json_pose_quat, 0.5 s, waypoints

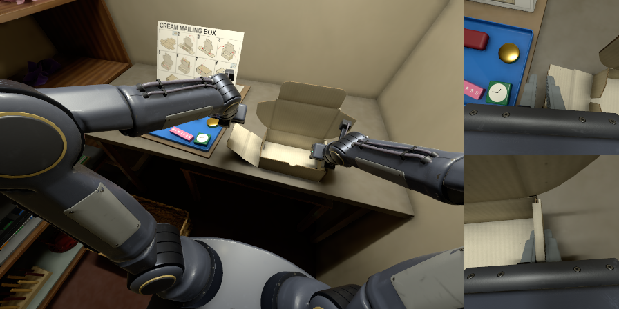R 513 -182 22, 55 -1 -84, -1 -100 0, 9. L 499 160 133, 57 10 -81, 7 -100 -7, 14. Base. Head 16 52. Camera 44 21 546, 59 17 -79, 28 -96 0
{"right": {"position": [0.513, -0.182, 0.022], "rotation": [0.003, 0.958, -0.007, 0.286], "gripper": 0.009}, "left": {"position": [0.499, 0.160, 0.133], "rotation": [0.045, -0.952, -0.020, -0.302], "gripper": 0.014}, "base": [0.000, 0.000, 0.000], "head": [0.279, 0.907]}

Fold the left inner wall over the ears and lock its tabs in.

{"right": {"position": [0.515, -0.182, 0.021], "rotation": [0.004, 0.956, -0.008, 0.293], "gripper": 0.000}, "left": {"position": [0.505, 0.182, 0.132], "rotation": [0.051, -0.952, -0.007, -0.302]}}
